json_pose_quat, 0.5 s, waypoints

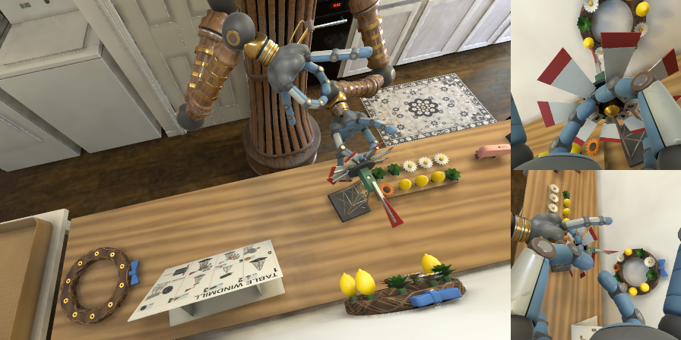R 614 -41 1265, 50 71 -49, 84 -52 11, 17, tips 0 -19 163, 146 0 158, 0 18 163, -146 0 157. L 729 78 1071, 99 5 -10, 8 -97 24, 7, tips 0 13 164, 138 0 163, 0 -14 164, -139 0 162. Base. Camera 1043 -287 1754, -47 2 -88, 20 97 -9
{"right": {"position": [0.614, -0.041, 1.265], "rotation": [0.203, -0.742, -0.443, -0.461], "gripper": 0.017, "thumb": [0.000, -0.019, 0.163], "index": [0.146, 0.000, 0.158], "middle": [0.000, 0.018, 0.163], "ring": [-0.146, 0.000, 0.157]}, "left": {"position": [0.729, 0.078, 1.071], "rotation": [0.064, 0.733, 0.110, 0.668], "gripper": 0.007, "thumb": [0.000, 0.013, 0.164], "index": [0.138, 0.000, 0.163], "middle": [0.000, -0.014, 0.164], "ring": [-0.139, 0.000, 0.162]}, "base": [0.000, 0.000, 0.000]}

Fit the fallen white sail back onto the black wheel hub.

{"right": {"rotation": [0.202, -0.742, -0.443, -0.460], "gripper": 0.018, "middle": [0.000, 0.018, 0.162]}, "left": {"position": [0.728, 0.082, 1.069], "rotation": [0.102, 0.725, 0.144, 0.666], "gripper": 0.000, "thumb": [0.000, 0.006, 0.159], "index": [0.138, 0.000, 0.162], "middle": [0.000, -0.004, 0.157]}}
